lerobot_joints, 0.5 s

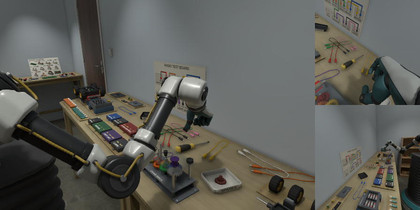R joints 36 30 98 45 -90 13, 575 -330 200, 3 29 -96, 100 4 4, 20, tips 17 22 107, 17 70 108, 6 44 74, -10 40 66, -21 39 60. Torso joints 341. Base. Camera -51 -732 533, 70 64 -31, 67 -74 -3
{"j1.pos": 36.3, "j2.pos": 30.4, "j3.pos": 98.1, "j4.pos": 44.8, "j5.pos": -89.9, "j6.pos": 12.9, "grip.pos": 21, "thumb_x.pos": 16.6, "thumb_y.pos": 21.8, "thumb_z.pos": 106.8, "index_x.pos": 16.8, "index_y.pos": 70.2, "index_z.pos": 107.9, "middle_x.pos": 6.0, "middle_y.pos": 43.7, "middle_z.pos": 74.3, "ring_x.pos": -9.7, "ring_y.pos": 40.1, "ring_z.pos": 66.2, "little_x.pos": -21.4, "little_y.pos": 39.2, "little_z.pos": 59.8, "t1.pos": 340.6, "forward.pos": 0.0, "left.pos": 0.0, "turn_left.pos": 0.0}

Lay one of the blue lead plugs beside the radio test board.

{"j1.pos": 44.2, "j2.pos": 23.2, "j3.pos": 88.5, "j4.pos": 33.1, "j5.pos": -92.8, "j6.pos": 6.5, "grip.pos": 4, "thumb_x.pos": 17.5, "thumb_y.pos": 33.4, "thumb_z.pos": 102.9, "index_x.pos": 19.8, "index_y.pos": 54.6, "index_z.pos": 102.9, "middle_x.pos": 6.0, "middle_y.pos": 43.6, "middle_z.pos": 72.3, "ring_x.pos": -9.7, "ring_y.pos": 40.1, "ring_z.pos": 64.2, "little_x.pos": -21.4, "little_y.pos": 39.1, "little_z.pos": 57.8, "t1.pos": 340.6, "forward.pos": 0.0, "left.pos": 0.0, "turn_left.pos": 0.0}
